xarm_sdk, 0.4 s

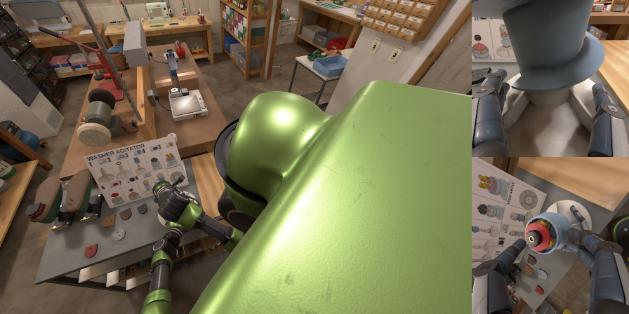R 466 -297 226, 33 -33 -88, -90 18 -40, 64, tips 0 -48 146, 12 33 147, -12 33 147. L 502 -308 40, 68 -67 -28, -72 -69 -9, 126, tips 0 77 145, 12 -74 147, -12 -73 147. Base. Head -66 50. Camera 61 -70 908, 26 -59 -76, -91 -41 0
right.set_servo_cartesian([465.7, -297.0, 225.5, -155.6, -13.9, -107.8])
right.set_gripper_position(432)
right.move_thumb(0.0, -47.9, 145.8)
right.move_index(11.5, 33.5, 147.0)
right.move_middle(-11.5, 33.1, 146.7)
left.set_servo_cartesian([501.6, -308.3, 39.8, -161.6, -72.6, -63.7])
left.set_gripper_position(850)
left.move_thumb(0.0, 76.9, 144.9)
left.move_index(11.5, -74.1, 146.5)
left.move_middle(-11.5, -73.1, 146.9)
base.move(0.0, 0.0, 0.0)
head.move(-65.8, 49.9)

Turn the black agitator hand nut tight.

right.set_servo_cartesian([502.6, -309.3, 243.4, -177.2, -2.0, -114.3])
right.set_gripper_position(297)
right.move_thumb(0.0, -33.3, 145.5)
right.move_index(11.5, 27.5, 146.0)
right.move_middle(-11.5, 28.1, 146.7)
left.set_servo_cartesian([500.1, -306.2, 35.6, -162.9, -73.4, -62.4])
left.set_gripper_position(788)
left.move_thumb(0.0, 74.1, 145.9)
left.move_middle(-11.5, -67.6, 149.1)
base.move(0.0, -0.1, 0.0)
